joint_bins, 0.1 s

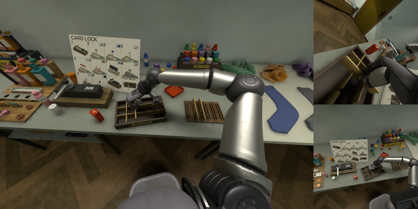R joints 111 39 69 101 -51 -46 -40, 466 19 57, 1 5 -100, 7 100 5, 0, tips 13 33 104, 20 44 105, 5 44 105, -8 32 49. Torso joints 626. Base. Head -13 52. Camera 124 -18 493, 60 -13 -78, -22 -98 0

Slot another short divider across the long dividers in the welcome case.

128 128 128 128 128 128 128 0 128 128 128 128 128 128 128 128 128 128 128 128 128 128 128 128 128 128
